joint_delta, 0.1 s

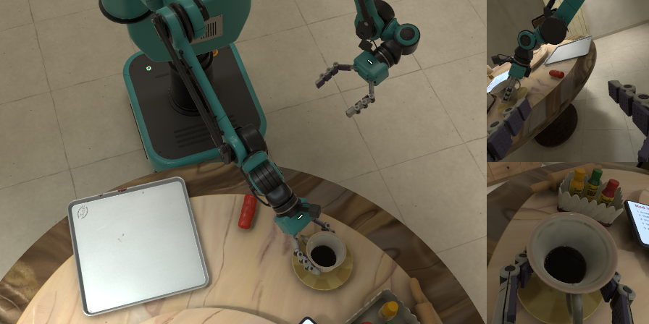R joints -13 76 118 19 38 156, 929 84 50, 72 37 -58, 46 -89 0, 74. L joints 33 50 149 74 104 75, 563 239 146, 30 -92 -27, -95 -26 -17, 116. Torso joints 84. Camera 1316 -299 1501, -43 17 -89, 33 94 2

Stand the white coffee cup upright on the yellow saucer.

R500512509500501500485
